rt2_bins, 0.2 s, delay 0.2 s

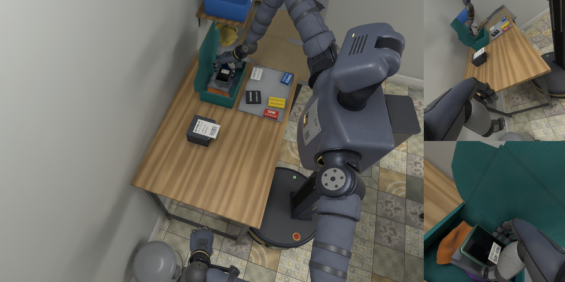R 438 -472 121, 2 0 -100, 98 -22 2, 65, tips 14 6 124, 21 86 125, 4 86 125, -13 85 122, -28 88 110. L 428 383 193, 1 0 -100, -3 100 0, 38, tips 15 -20 125, 21 -73 125, 4 -73 126, -13 -73 121, -28 -76 109. Base. Camera 386 500 1217, 6 -46 -89, -99 -11 -1

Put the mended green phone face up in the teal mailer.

0 131 128 113 128 128 128 122 128 128 128 128 128 128 128 128 128 128 128 128 128 128 128 128 128 128 128 128 128 153 128 128 128 128 128 128 128 128 128 128 128 128 128 128 128 128 128 128
